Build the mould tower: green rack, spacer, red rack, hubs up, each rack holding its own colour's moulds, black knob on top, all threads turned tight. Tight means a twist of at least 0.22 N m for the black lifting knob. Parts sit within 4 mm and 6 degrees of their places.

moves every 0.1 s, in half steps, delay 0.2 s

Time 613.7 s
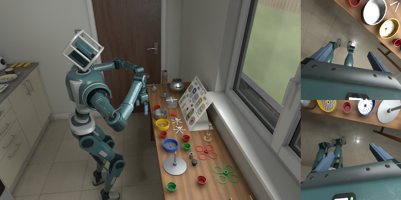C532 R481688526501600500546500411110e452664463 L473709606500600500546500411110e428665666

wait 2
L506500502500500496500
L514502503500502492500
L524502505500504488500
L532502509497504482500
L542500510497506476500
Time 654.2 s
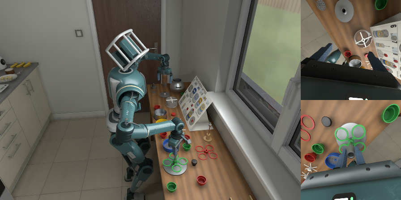C532 R532733473501600500443501418024e464664443 L525707660500600500583500444110e471665710

R498518501
R498538501
R498546501
R499544503
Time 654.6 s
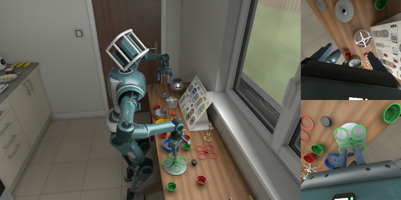C532 R532737473501600500443501418024e465664443 L525707660500600500583500444110e471665710

R499532503
R499522503500500500514
R498512501
hold
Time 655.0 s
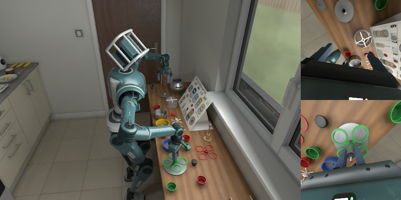C532 R532744473501600500443501418034e467665443 L525707660500600500583500444110e471665710

hold
hold
hold
R500476500
R502452499
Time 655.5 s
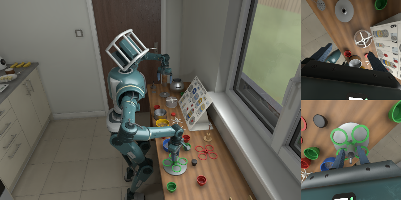C532 R532744473501600500443501418038e467665443 L525707660500600500583500444110e471665710

R505426502
R517414508498502501500
R549430522498510501500
R583460537498518501504
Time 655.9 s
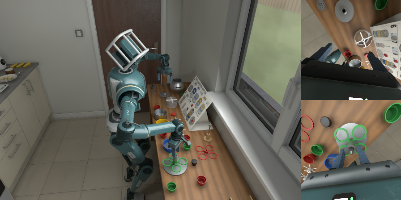C532 R535728474501600499441500419038e466664443 L525707660500600500583500444110e471665710

R602484551501526502500
R603496552501530502500e616520524
R601500553500530500500e610514534
R600502551499528498500e605512543
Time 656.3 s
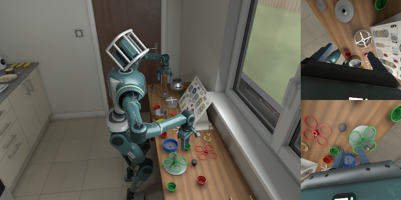C532 R552725483500600500429500429038e487668446 L526707660500600500583500444110e471665710

R603512552500530500500e602514551
R598524548500530500500
R593542546499530498500
R582560542499528498500
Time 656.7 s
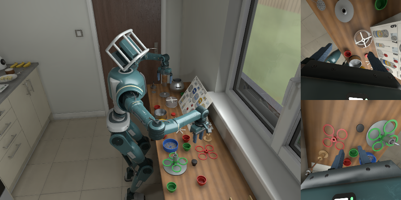C532 R573727494499600500416499446042e508671457 L525707660500600500583500444110e471665710

R562580531499528498500
R543592518499526498500
R520584506499518498500
R507566501
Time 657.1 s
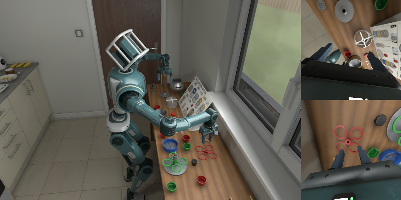C532 R587742501499600500407499464042e520678468 L526707660500600500583500444110e471665710

R500536500
hold
hold
R499500498
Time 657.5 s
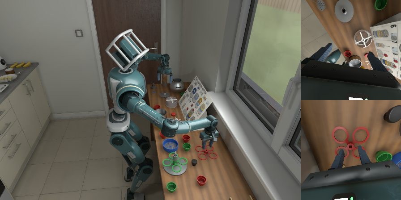C532 R588751501500600500406500467042e521681470 L525707660500600500583500444110e471665710

hold
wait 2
R502518499
R502538499
R500550500
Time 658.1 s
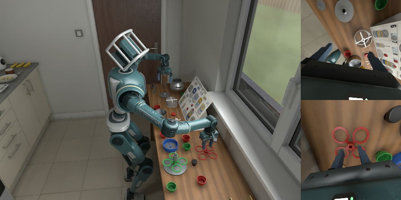C532 R588751501500600500406500467042e521681470 L525707660500600500583500444110e471665710

R500546500
R500528500
hold
R500500500
